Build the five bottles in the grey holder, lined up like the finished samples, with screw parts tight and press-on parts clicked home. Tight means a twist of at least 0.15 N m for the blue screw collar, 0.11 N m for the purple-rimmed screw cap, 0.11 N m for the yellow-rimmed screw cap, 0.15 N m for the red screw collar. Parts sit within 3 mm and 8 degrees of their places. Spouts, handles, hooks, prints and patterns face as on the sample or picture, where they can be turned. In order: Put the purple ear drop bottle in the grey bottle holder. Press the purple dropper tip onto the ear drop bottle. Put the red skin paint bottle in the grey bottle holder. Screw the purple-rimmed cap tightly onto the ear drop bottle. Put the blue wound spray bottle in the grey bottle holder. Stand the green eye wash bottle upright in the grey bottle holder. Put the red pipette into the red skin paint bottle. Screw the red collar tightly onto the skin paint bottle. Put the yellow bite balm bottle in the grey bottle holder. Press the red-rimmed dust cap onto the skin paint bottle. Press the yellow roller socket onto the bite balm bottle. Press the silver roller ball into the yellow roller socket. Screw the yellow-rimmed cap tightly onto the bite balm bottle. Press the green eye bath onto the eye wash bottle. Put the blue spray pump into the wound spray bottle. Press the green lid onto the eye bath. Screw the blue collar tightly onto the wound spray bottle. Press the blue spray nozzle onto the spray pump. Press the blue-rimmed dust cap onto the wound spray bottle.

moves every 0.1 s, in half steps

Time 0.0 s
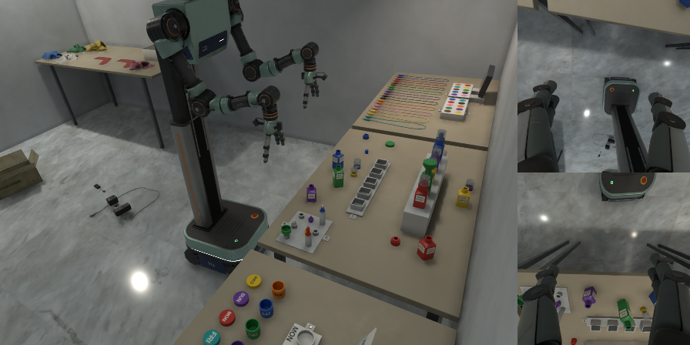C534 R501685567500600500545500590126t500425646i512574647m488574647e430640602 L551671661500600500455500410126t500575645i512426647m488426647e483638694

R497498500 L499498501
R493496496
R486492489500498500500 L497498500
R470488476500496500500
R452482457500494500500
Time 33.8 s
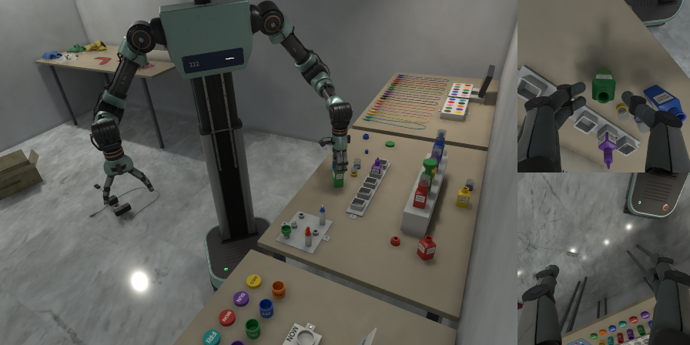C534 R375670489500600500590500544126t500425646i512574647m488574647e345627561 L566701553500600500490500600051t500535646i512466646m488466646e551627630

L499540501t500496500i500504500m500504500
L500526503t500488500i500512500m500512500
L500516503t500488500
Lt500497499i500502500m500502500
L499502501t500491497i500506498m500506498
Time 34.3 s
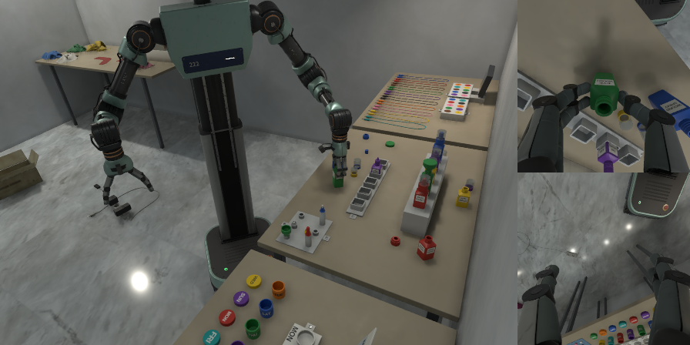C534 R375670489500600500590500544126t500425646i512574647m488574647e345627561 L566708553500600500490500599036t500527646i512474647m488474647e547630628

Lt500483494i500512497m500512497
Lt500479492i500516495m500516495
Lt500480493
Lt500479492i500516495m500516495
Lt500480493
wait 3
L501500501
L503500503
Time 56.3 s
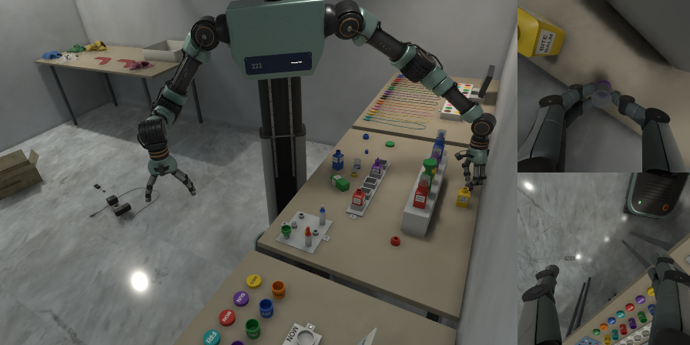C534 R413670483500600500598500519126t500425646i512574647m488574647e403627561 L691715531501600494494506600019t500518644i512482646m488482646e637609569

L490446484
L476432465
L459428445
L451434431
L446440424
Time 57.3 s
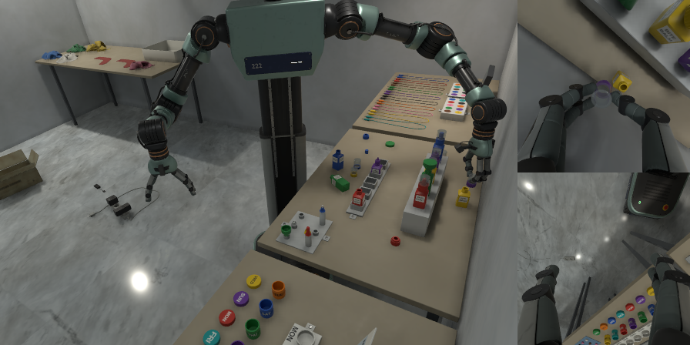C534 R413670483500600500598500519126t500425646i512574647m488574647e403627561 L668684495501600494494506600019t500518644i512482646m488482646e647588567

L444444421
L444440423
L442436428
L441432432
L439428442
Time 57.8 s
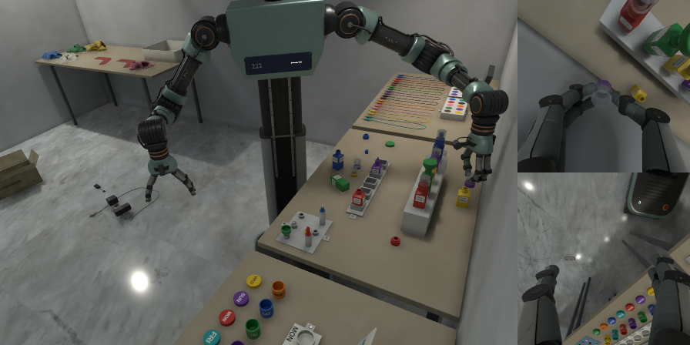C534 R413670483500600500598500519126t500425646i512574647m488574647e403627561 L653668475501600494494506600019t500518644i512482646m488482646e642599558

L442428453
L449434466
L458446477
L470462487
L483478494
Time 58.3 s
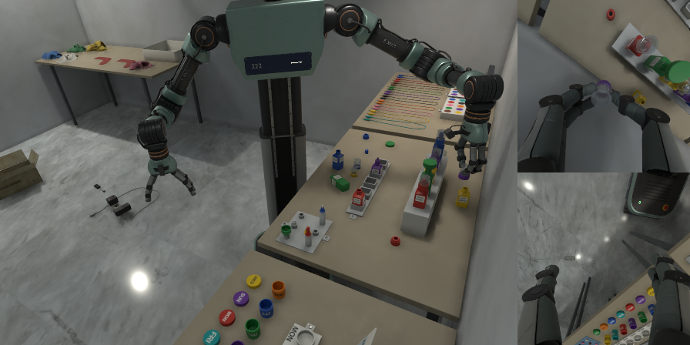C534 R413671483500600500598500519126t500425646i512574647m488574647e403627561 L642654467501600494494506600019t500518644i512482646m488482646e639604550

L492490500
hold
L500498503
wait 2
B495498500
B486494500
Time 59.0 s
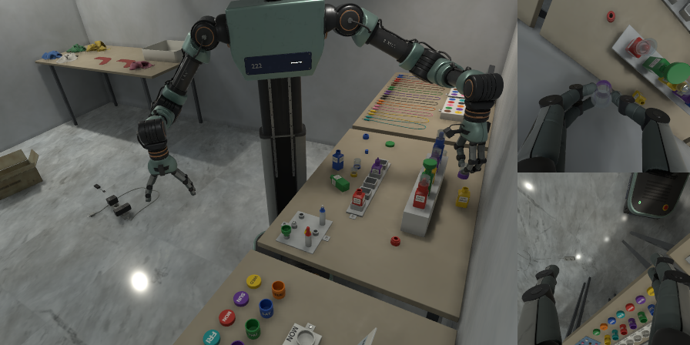C534 R413671484500600500598500519126t500425646i512574647m488574647e403627562 L641653467500600494494506600019t500518644i512482646m488482646e638604550

B475489500
B466485500
B458481500
B451478500
B444475500
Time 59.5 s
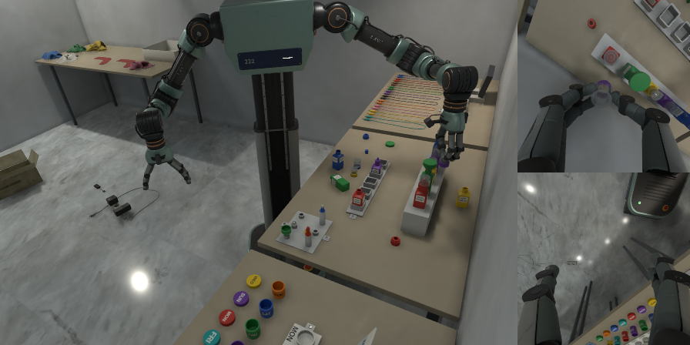C534 R405670503500600500598500519126t500425646i512574647m488574647e394627581 L633653487501600494494506600019t500518644i512482646m488482646e631603570

B440474500
B439474500
B439473500
B439473500
B443475500
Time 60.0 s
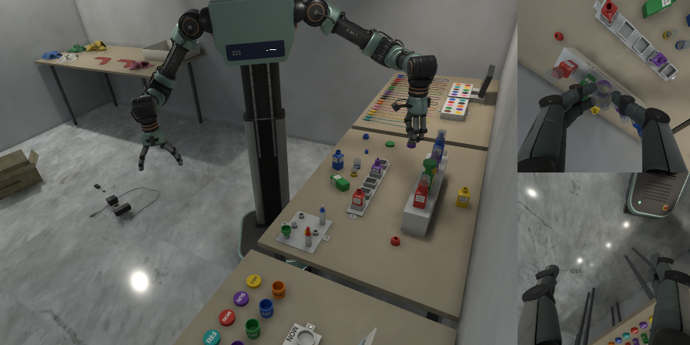C534 R391670536500600500598500519126t500425646i512574647m488574647e381627614 L620653520501600494494506600019t500518644i512482646m488482646e617604602

B446476500
B452478500
Lt500482493i500515495m500516494 B460482500
B469487500
B478490500
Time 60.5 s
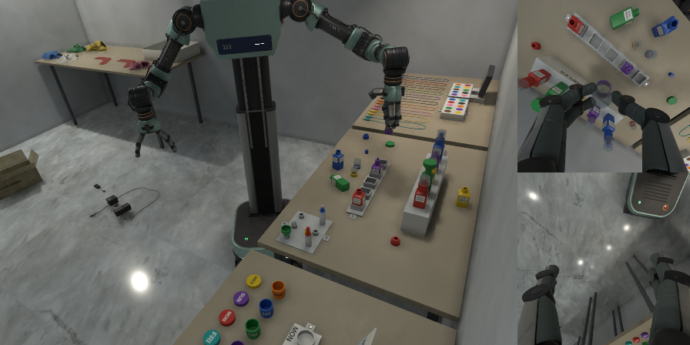C534 R380670561500600499598500519126t500425646i512574647m488574647e371627638 L609652545501600493494507600019t500518644i512483646m488482646e606604626

B487494500
hold
hold
hold
hold
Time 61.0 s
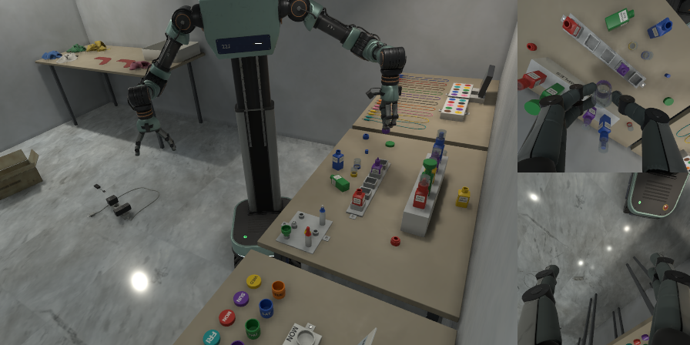C534 R380671563500600500598500519126t500425646i512574647m488574647e370627641 L608654547501600494494506600019t500518645i512483646m488482646e605604630

hold
hold
hold
hold
hold
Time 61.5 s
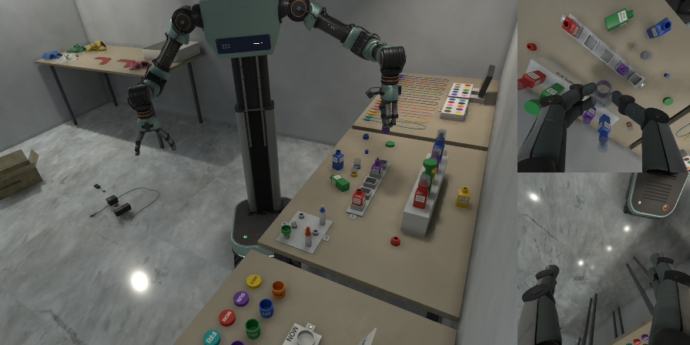C534 R379670564500600500598500519126t500425646i512574647m488574647e370627641 L608653547501600494494506600019t500518645i512483646m488482646e605604630

L500508506500496500500
L500518514500492500500
L500534523500484500500
L500550528500476500500
L500558531500470500500
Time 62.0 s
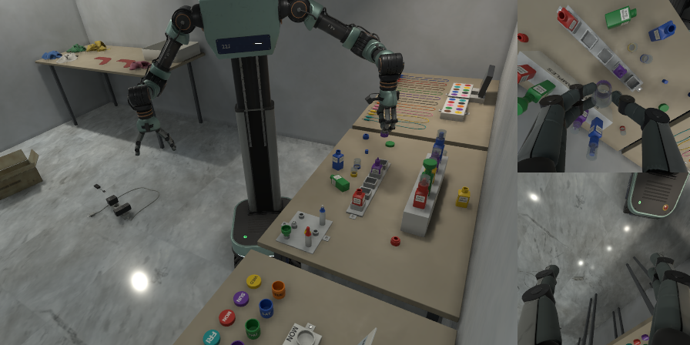C534 R380670564500600500598500519126t500425646i512574647m488574647e369627641 L608661551501600494483506598019t500518645i512483646m488482646e606605634

L500562531500466500500
L501562530500464500500
L500558528500466500500
L499558530500468500500
L500558528500468500500
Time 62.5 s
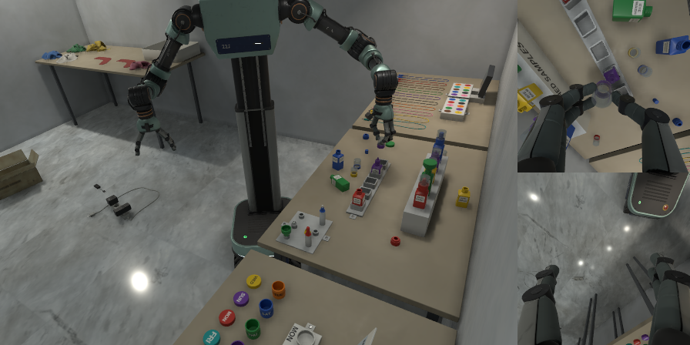C534 R380671564500600500598500519126t500425646i512574647m488574647e370627641 L608678558503600495453505588019t500518645i512483646m488482646e604609640

L500552525500474500500
L500546520500482500500
L500536514500490500500
L500520508499496499500
L499508504
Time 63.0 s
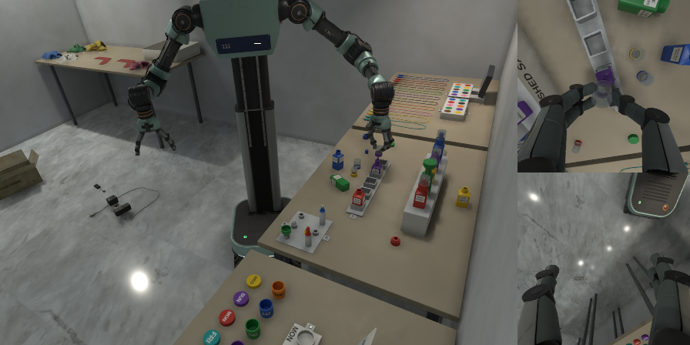C534 R380671564500600500598500519126t500425646i512574647m488574647e370627641 L608689562503600496441506580019t500518645i512483646m488482646e600614643

hold
hold
hold
L500502503
L499510504
L499522504
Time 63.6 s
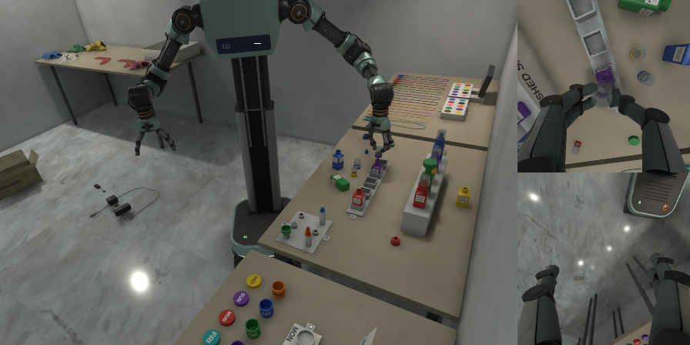C534 R380671564500600500598500519126t500425646i512574647m488574647e370627641 L608690563504600495441506580019t500518645i512483646m488482646e599615643

L500530503
L499530501
L499524501
L499518501
L500512503
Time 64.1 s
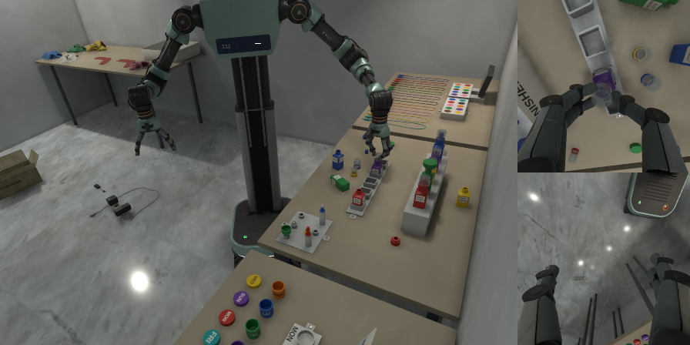C534 R380671564500600500598500519126t500425646i512574647m488574647e370627641 L608698563504600495441506580019t500518645i512483646m488482646e595619642

L500506503
hold
hold
hold
L500504503500526500500
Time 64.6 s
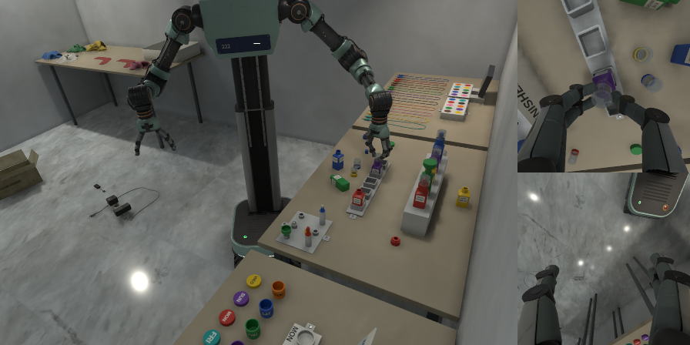C534 R379671564500600500598500519126t500425646i512574647m488574647e370627641 L608698563504600495441506580018t500518645i512483646m488482646e595620642

L501504504499556501500
L504504504499584501500
L504504504500602500500
L503504503500608500500
L503504500500608500500
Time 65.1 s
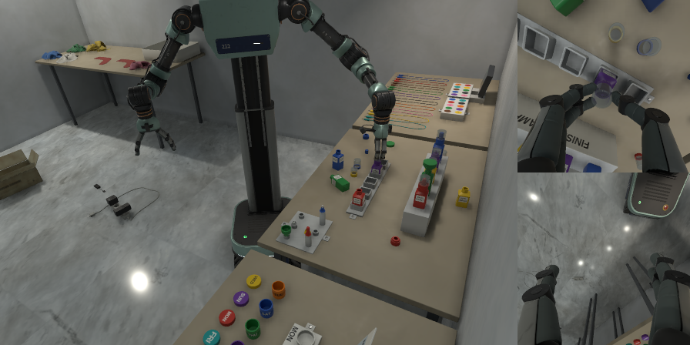C534 R379671564500600500598500519126t500425646i512574647m488574647e370627641 L609698563498600494522507597018t500518645i512483646m488482646e596618642

L503504500500610500500
L503504500500612500500
L501504501500610500500
L501504499500612500500
L501504499500614500500
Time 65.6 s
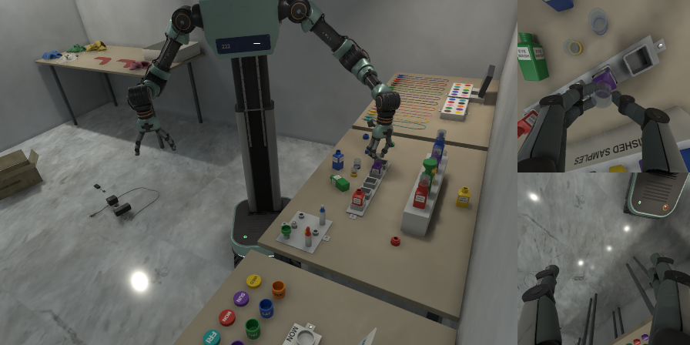C534 R379671564500600500598500519126t500425646i512574647m488574647e370627641 L609698562494600497590506542018t500518645i512483646m488482646e595619639

L500504500500614500500
L500504500500612500500
L499504499500610500500
L497504500500610500500
L497504500500612500500
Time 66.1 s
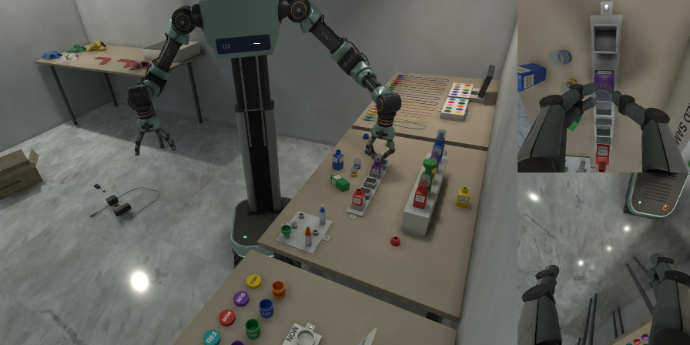C534 R379671564500600500598500519126t500425646i512574647m488574647e370627641 L609698562495600504577506437018t500518645i512483646m488482646e593621634

L499504501500596500500
L499504501500578500500t500485494i500512496m500512496
L499504501500546500500t500494498i500505499m500505499
Lt500501500i500499500m500499500
Lt500502500i500498500m500498500
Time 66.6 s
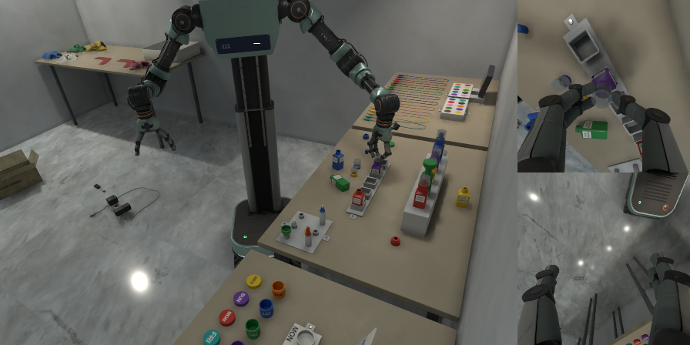C534 R379671564500600500598500519126t500425646i512574647m488574647e370627641 L609699562498600506541506409021t500519645i512481646m488481646e591622633

Lt500503500i500497500m500497500
Lt500503500i500497500m500497500
Lt500503500i500497500
hold
Li500498500
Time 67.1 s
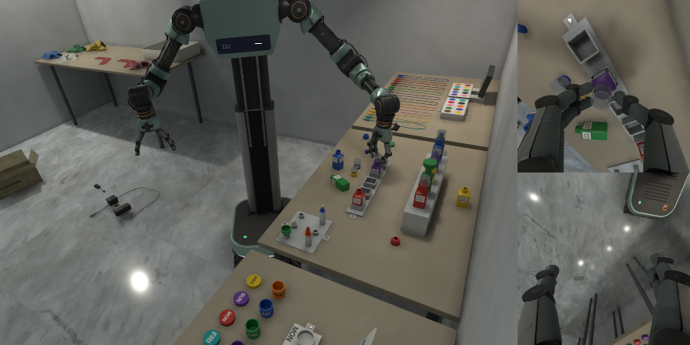C534 R379670564500600500598500519126t500425646i512574647m488574647e370627641 L609699562498600506541506409029t500523645i512477646m488477646e591622633

L500494503t500502500m500499500
L499494501500498500500
L500496503500476500500t500502501i500499500m500499501
L500498503500448500500
L503498503500420500500m500499500
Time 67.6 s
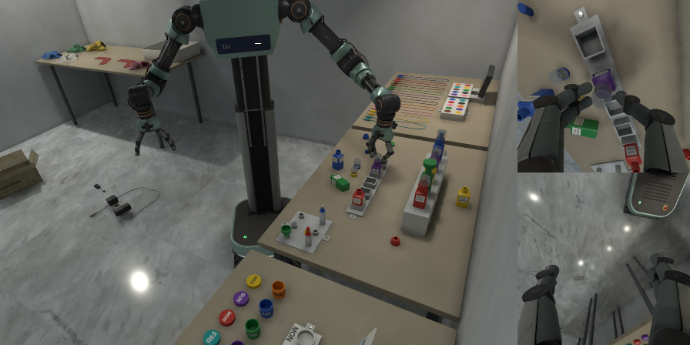C534 R379671564500600500598500519126t500425646i512574647m488574647e370627641 L609699562497600505557506418032t500526645i512476647m488476647e592622634

L501498504500400500500
L501498504500390500500
L500498506500390500500
L500498506500390500500
L500498506500390500500
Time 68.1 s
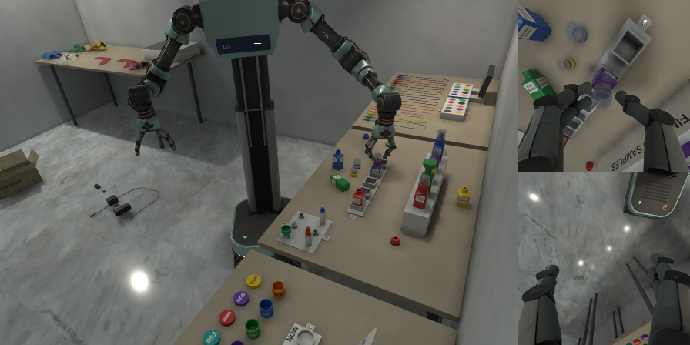C534 R380670564500600500598500519126t500425646i512574647m488574647e370627641 L609699562494600500599506510033t500526646i512476647m488476646e594620637

L500498506500388500500
L499498504500388500500
L497498503500390500500
L496498504500388500500
L496498504500388500500
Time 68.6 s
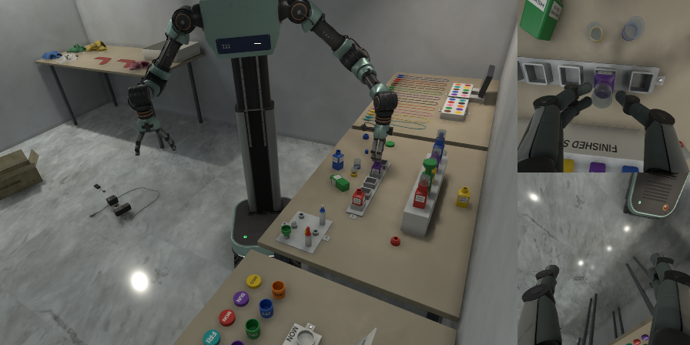C534 R380670564500600500598500519126t500425646i512574647m488574647e370627641 L609699563497600495542506591033t500526646i512476647m488476646e596619641

L496498504500388500500
L497498503500388500500
L496498501500390500500
L496498501500390500500
L497498500500388500500
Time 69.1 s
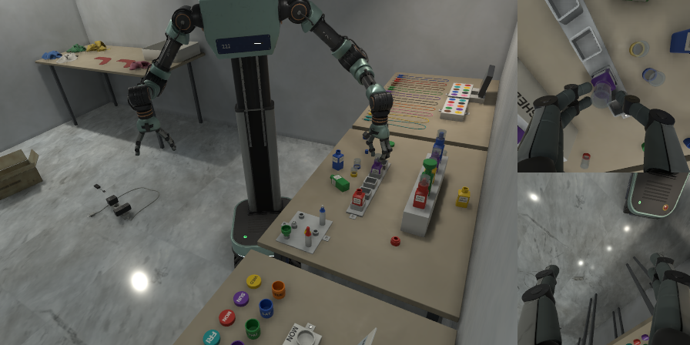C534 R380670564500600500598500519126t500425646i512574647m488574647e370627641 L608699563503600495453506588033t500526646i512476647m488476646e595620642

L499498499500388500500
L497498500500388500500
L497498500500388500500
L499498499499390499500
L499498499500390500500
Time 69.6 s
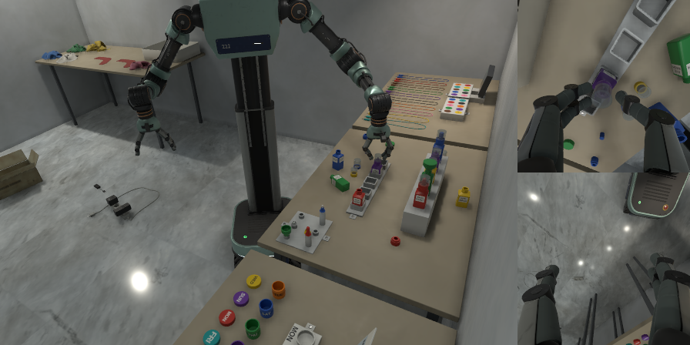C534 R380671564500600500598500519126t500425646i512574647m488574647e370627641 L608699562506600500400506495033t500526646i512476647m488476646e592622639

L500498500500388500500
L501498499500390500500
L501498499500390500500
L501498499500388500500
L501498501500390500500t500496500i500503500m500502500
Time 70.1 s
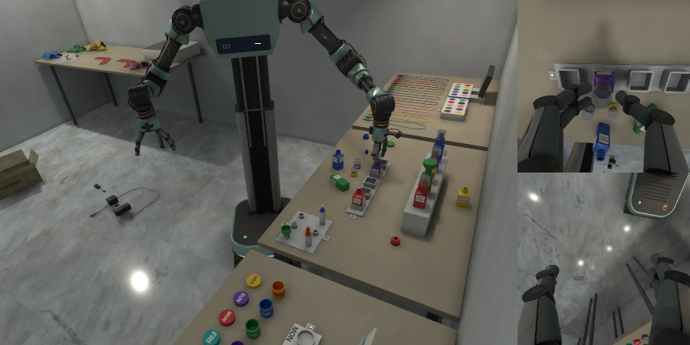C534 R380671564500600500598500519126t500425646i512574647m488574647e370627641 L608699562503600505453506412033t500526646i512476647m488476646e591623635

L501498501501408499500t500494500i500505500m500510500
L501498501501426499500
L501498501500456500500t500494500i500505500m500504500
Lt500499500i500505500m500499500
Lt500498500i500501500m500501500
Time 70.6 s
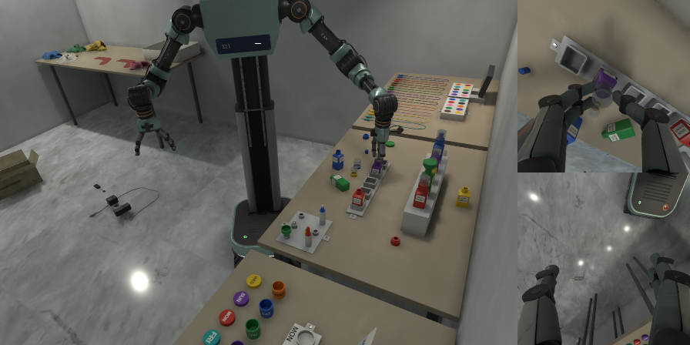C534 R379671564500600500598500519126t500425646i512574647m488574647e370627641 L609699562500600507496507400023t500521646i512481647m488481647e591623633

Lt500492497i500506498m500508498
Lt500484494i500511496m500513496
Lt500486494i500510496m500511496
L499498501500502500500t500485494i500512496m500511496
L497498503500524500500t500485494
L497498503500552500500m500512496
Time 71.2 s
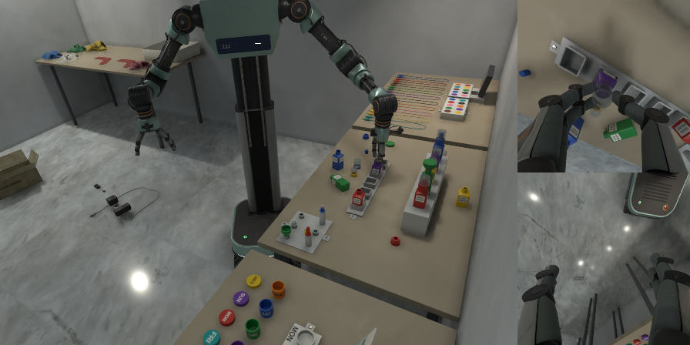C534 R380671564500600500598500519126t500425646i512574647m488574647e370627641 L609699561501600507488507401019t500518645i512481646m488483646e591623633

L497498503500580500500t500484493i500513495
L497498503500598500500
L497498506499606501500
L497498506499612501500t500483493i500514495m500513495
L499498504500612500500m500514495
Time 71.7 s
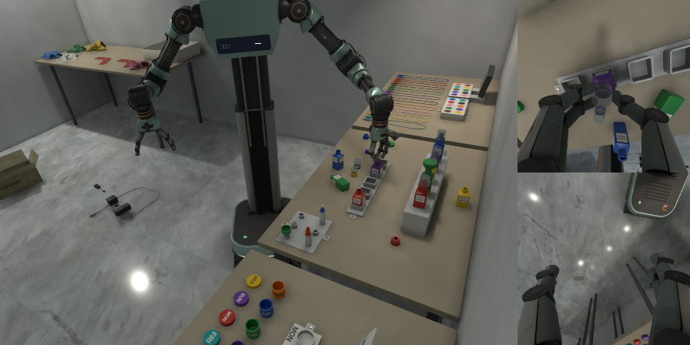C534 R380671564500600500598500519126t500425646i512574647m488574647e370627641 L608699562505600503416506446018t500518645i512481646m488484646e591623636

L499498504500612500500t500482492i500515494
L500498506500612500500
L500500506499612501500t500480491i500516494m500515494
L501500504499610501500
L501498504500612500500
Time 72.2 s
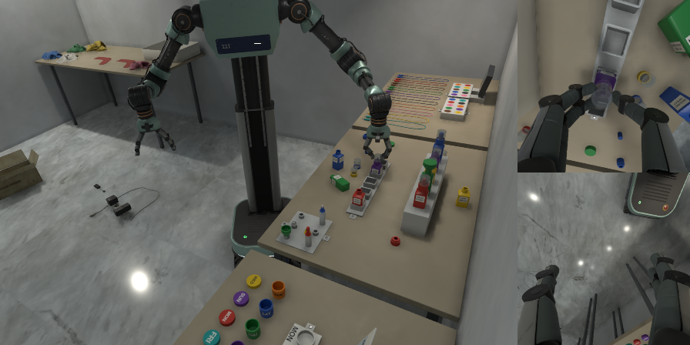C534 R379671564500600500598500519126t500425646i512574647m488574647e370627641 L608699562506600498406506535018t500518645i512482646m488484646e593621641

L501498504500610500500
L501498504500612500500
L504498504500614500500
L503498503499610501500
L503498503499608501500
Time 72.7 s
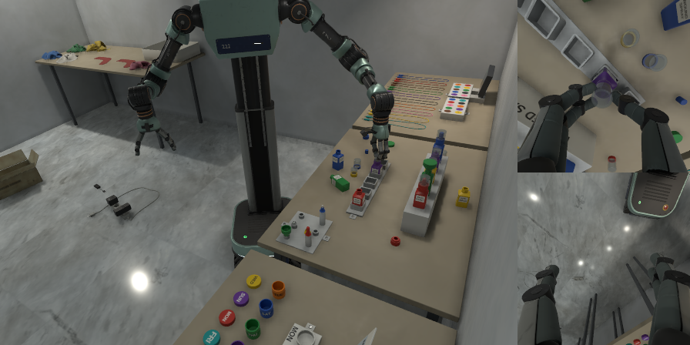C534 R380671564500600500598500519126t500425646i512574647m488574647e370627641 L609699563500600494491506599018t500518645i512482646m488484646e596619642

L501498501500606500500
L503498500500608500500
L501498499500606500500
L500498500500610500500
L500498500499610499500
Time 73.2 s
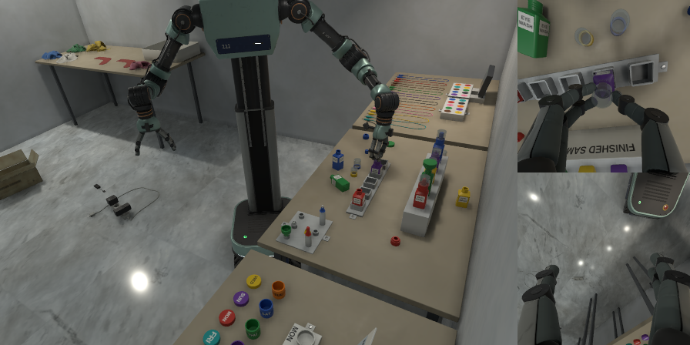C534 R380671564500600500598500519126t500425646i512574647m488574647e370627641 L609699562495600497578506563018t500518645i512482646m488484646e595619639

L501500499500612500500
L501498499500610500500
L499498499500612500500
L499498499500614500500
L497498500500612500500
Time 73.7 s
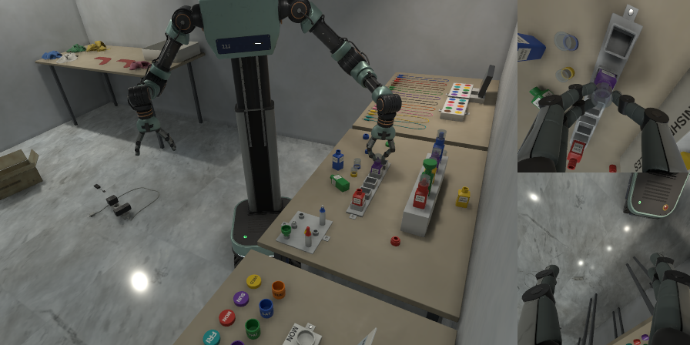C534 R380671564500600500598500519126t500425646i512574647m488574647e370627641 L609699562494600503594507466018t500518645i512482646m488484646e593621635

L499498499497612500500
L499498501499598501500
L499498501500580500500t500482493i500515495m500514495
L497498500499550499500t500492497i500507498m500506498
L499498501499520499500t500501500i500499500m500499500
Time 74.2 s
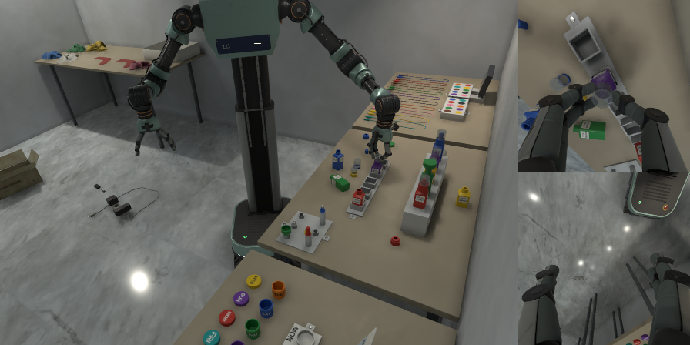C534 R380670564500600500598500519126t500425646i512574647m488574647e370627641 L609699562497600506544507410018t500518645i512482646m488484646e591622633

Lt500502500i500498500m500498500
Lt500502500i500497500m500497500
Lt500503500i500497500m500496500
Lt500505500i500495500m500494500
Lt500504500i500497500
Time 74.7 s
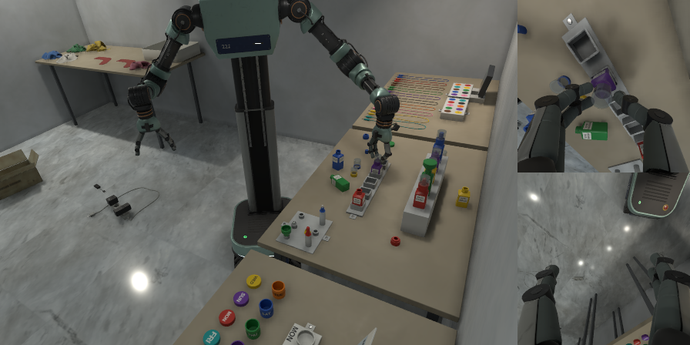C534 R379671564500600500598500519126t500425646i512574647m488574647e370627641 L609699562498600506540506409028t500523645i512477647m488479647e591622633

hold
hold
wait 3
L500498503500480500500
L500498503500452500500
L501498501500426500500
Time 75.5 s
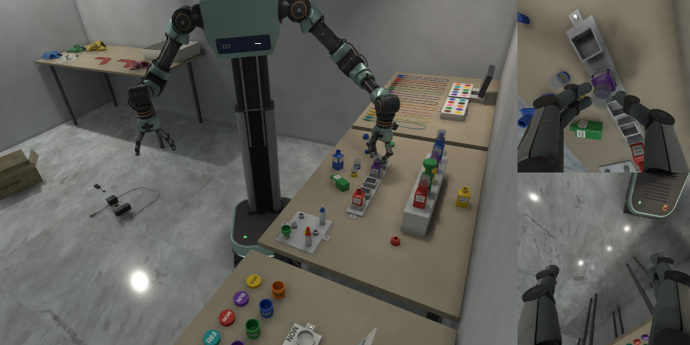C534 R380671564500600500598500519126t500425646i512574647m488574647e370627641 L609699562497600505554506416033t500525645i512475647m488476647e592622634

L503498503500404500500
L501498504500392500500
L500498506500388500500
L500498506500390500500
L500498506500388500500
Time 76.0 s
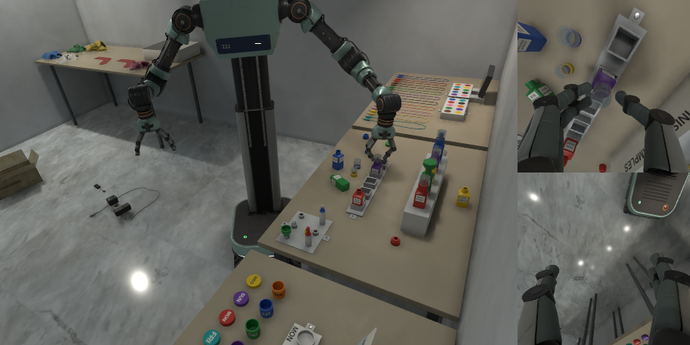C534 R380671564500600500598500519126t500425646i512574647m488574647e370627641 L610699562494600501600506497033t500525645i512475647m488476647e594620636

L499498507500388500500
L499498504500388500500
L499498504500390500500
L497498503500394500500
L496498504500390500500
